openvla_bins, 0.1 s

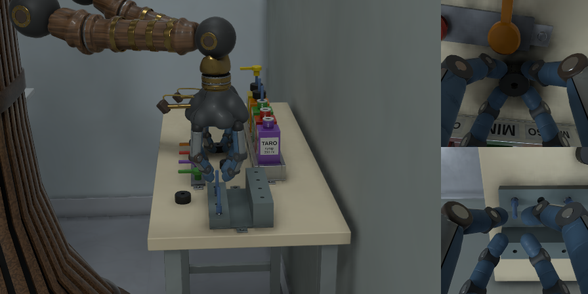R -6 49 1438, 1 94 34, 68 -26 69, 30, tips 0 -24 179, 25 0 179, 0 25 179, -25 0 179. L -7 -7 1905, 2 94 34, -82 -18 55, 31, tips 0 25 179, 25 0 179, 0 -25 179, -25 0 179. Base. Camera 656, -1 -94 -34

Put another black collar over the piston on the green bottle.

128 128 128 128 128 128 39 128 128 128 128 128 128 128 128 128 128 128 128 128 128 128 128 128 128 20 128 128 128 128 128 128 128 128 128 128 128 128 128 128 128
